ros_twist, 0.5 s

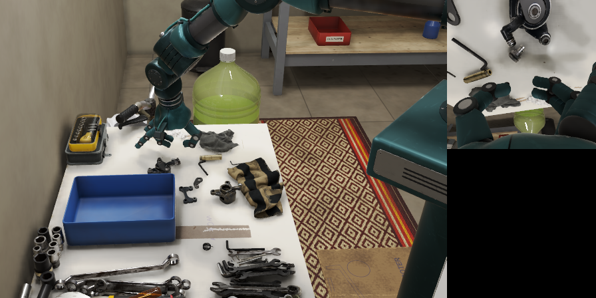R 724 108 41, 5 -18 -98, 90 43 -3, 31, tips 0 -26 128, 35 102 129, 12 24 130, -12 23 130, -35 102 129. Camera -142 942 824, 54 -64 -55, -76 -65 2

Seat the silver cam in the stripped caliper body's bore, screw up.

twist: {linear: {x: -0.032, y: 0.007, z: 0.006}, angular: {x: -0.20, y: -0.22, z: -0.65}}
gripper: {position: 0.031}
thumb: {thumb_x: 0.000, thumb_y: 0.000, thumb_z: 0.000}
index: {index_x: 0.000, index_y: 0.000, index_z: 0.000}
middle: {middle_x: 0.000, middle_y: 0.000, middle_z: 0.000}
ring: {ring_x: 0.000, ring_y: 0.000, ring_z: 0.000}
little: {little_x: 0.000, little_y: 0.000, little_z: 0.000}
